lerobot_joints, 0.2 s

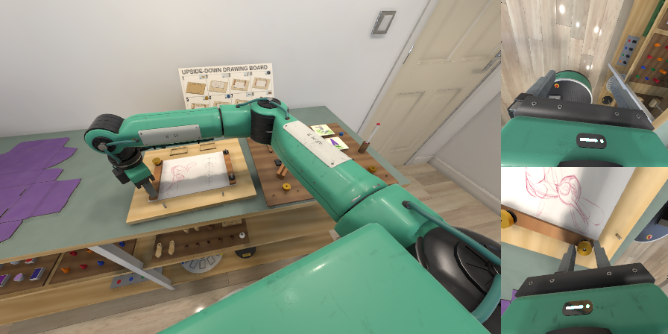R joints 90 0 -88 81 -90 92 -32, 544 137 56, 0 -1 -100, -92 -40 0, 35. L joints 98 130 -93 128 -91 95 -103, 200 603 44, 0 -1 -100, 98 -19 0, 110. Torso joints 492. Base. Head -23 46. Camera 127 -29 484, 64 -28 -72, -39 -92 0
{"right_j1.pos": 90.2, "right_j2.pos": -0.4, "right_j3.pos": -88.2, "right_j4.pos": 81.5, "right_j5.pos": -90.1, "right_j6.pos": 92.0, "right_j7.pos": -31.9, "right_grip.pos": 32, "left_j1.pos": 97.6, "left_j2.pos": 130.1, "left_j3.pos": -92.6, "left_j4.pos": 127.8, "left_j5.pos": -91.2, "left_j6.pos": 95.4, "left_j7.pos": -103.1, "left_grip.pos": 100, "t1.pos": 491.8, "forward.pos": 0.0, "left.pos": 0.0, "turn_left.pos": 0.0, "pan.pos": -23.1, "tilt.pos": 45.7}

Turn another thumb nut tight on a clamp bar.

{"right_j1.pos": 90.3, "right_j2.pos": -0.5, "right_j3.pos": -88.3, "right_j4.pos": 81.4, "right_j5.pos": -90.1, "right_j6.pos": 91.9, "right_j7.pos": -61.3, "right_grip.pos": 32, "left_j1.pos": 97.6, "left_j2.pos": 130.1, "left_j3.pos": -92.6, "left_j4.pos": 127.8, "left_j5.pos": -91.2, "left_j6.pos": 95.4, "left_j7.pos": -103.1, "left_grip.pos": 100, "t1.pos": 491.8, "forward.pos": 0.0, "left.pos": 0.0, "turn_left.pos": 0.0, "pan.pos": -23.1, "tilt.pos": 45.7}
